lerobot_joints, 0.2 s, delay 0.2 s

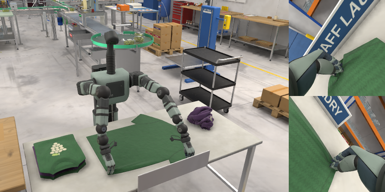R joints 110 -9 -18 90 -14 17 9, 588 -230 814, 0 -1 -100, 100 1 0, 0, tips 13 32 105, 18 44 106, 6 43 106, -11 38 102. L joints 92 13 21 42 11 -13 -25, 707 263 815, 0 1 -100, -100 0 0, 0, tips 12 -33 106, 18 -43 106, 4 -42 106, -10 -38 103. Torso joints 739. Base. Camera 1761 -671 1925, -79 44 -43, 48 88 2
{"right_j1.pos": 110.0, "right_j2.pos": -8.9, "right_j3.pos": -17.5, "right_j4.pos": 90.0, "right_j5.pos": -14.5, "right_j6.pos": 17.1, "right_j7.pos": 8.6, "right_grip.pos": 0, "right_thumb_x.pos": 13.1, "right_thumb_y.pos": 31.7, "right_thumb_z.pos": 105.3, "right_index_x.pos": 18.1, "right_index_y.pos": 43.5, "right_index_z.pos": 105.9, "right_middle_x.pos": 5.9, "right_middle_y.pos": 43.4, "right_middle_z.pos": 105.7, "right_ring_x.pos": -10.6, "right_ring_y.pos": 38.1, "right_ring_z.pos": 101.9, "left_j1.pos": 91.7, "left_j2.pos": 12.8, "left_j3.pos": 20.8, "left_j4.pos": 41.8, "left_j5.pos": 10.5, "left_j6.pos": -12.9, "left_j7.pos": -25.2, "left_grip.pos": 0, "left_thumb_x.pos": 11.9, "left_thumb_y.pos": -32.8, "left_thumb_z.pos": 105.8, "left_index_x.pos": 18.4, "left_index_y.pos": -43.4, "left_index_z.pos": 105.9, "left_middle_x.pos": 4.1, "left_middle_y.pos": -42.5, "left_middle_z.pos": 106.0, "left_ring_x.pos": -10.5, "left_ring_y.pos": -37.8, "left_ring_z.pos": 102.6, "t1.pos": 738.9, "forward.pos": 0.0, "left.pos": 0.0, "turn_left.pos": 0.0}

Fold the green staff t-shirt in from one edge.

{"right_j1.pos": 112.4, "right_j2.pos": -9.6, "right_j3.pos": -17.4, "right_j4.pos": 93.7, "right_j5.pos": -14.4, "right_j6.pos": 19.6, "right_j7.pos": 8.3, "right_grip.pos": 0, "right_thumb_x.pos": 16.5, "right_thumb_y.pos": 65.4, "right_thumb_z.pos": 87.4, "right_index_x.pos": 15.5, "right_index_y.pos": 23.4, "right_index_z.pos": 95.8, "right_middle_x.pos": 4.2, "right_middle_y.pos": 33.9, "right_middle_z.pos": 99.7, "right_ring_x.pos": -10.5, "right_ring_y.pos": 38.4, "right_ring_z.pos": 102.6, "left_j1.pos": 100.4, "left_j2.pos": 15.6, "left_j3.pos": 20.1, "left_j4.pos": 53.7, "left_j5.pos": 11.1, "left_j6.pos": -9.5, "left_j7.pos": -25.9, "left_grip.pos": 0, "left_thumb_x.pos": 17.0, "left_thumb_y.pos": -68.9, "left_thumb_z.pos": 87.0, "left_index_x.pos": 15.4, "left_index_y.pos": -23.0, "left_index_z.pos": 96.1, "left_middle_x.pos": 4.2, "left_middle_y.pos": -31.7, "left_middle_z.pos": 100.2, "left_ring_x.pos": -10.5, "left_ring_y.pos": -37.7, "left_ring_z.pos": 102.5, "t1.pos": 738.8, "forward.pos": -0.1, "left.pos": 0.0, "turn_left.pos": 0.0}
